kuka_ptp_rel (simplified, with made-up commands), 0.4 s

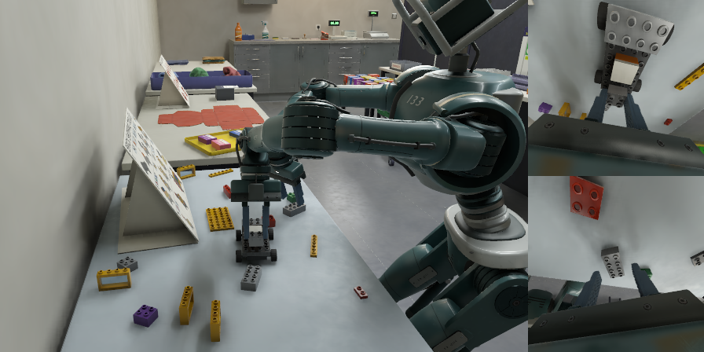R joints 88 21 -99 96 -85 98 -155, 392 -95 48, -22 -26 -94, 78 -63 -1, 54. L joints 102 26 -114 96 94 -90 -11, 451 165 69, -6 34 -94, -98 -20 -1, 30. Torso joints 296. Base. Camera 309 1005 533, 14 -92 -36, -99 -15 0

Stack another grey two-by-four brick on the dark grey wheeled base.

R: PTP_REL {A1 -2.12, A2 -0.19, A3 -1.44, A4 -0.27, A5 -2.25, A6 -1.88, A7 -0.25}
R: GRIP(8.3)
L: PTP_REL {A1 -1.25, A2 -0.33, A3 -0.40, A4 -0.47, A5 -0.81, A6 0.83, A7 0.71}
L: GRIP(1.1)
